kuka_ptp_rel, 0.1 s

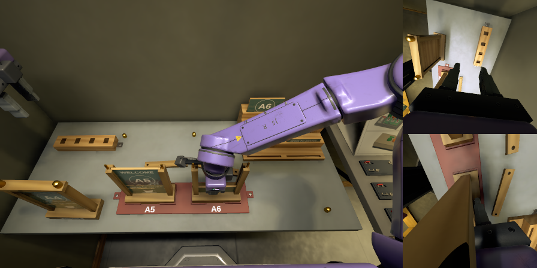R joints 117 19 54 124 82 64 -14, 339 -39 79, -1 0 -100, 100 0 -1, 24. L joints 136 73 59 96 -31 -128 -24, 472 429 301, 0 0 -100, 100 0 0, 46. Torso joints 730. Head -1 54. Camera 123 -1 656, 58 -1 -81, -2 -100 0

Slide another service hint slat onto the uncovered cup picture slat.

R: PTP_REL {A1 1.99, A2 1.39, A3 1.45, A4 0.10, A5 2.21, A6 2.23, A7 -2.69}
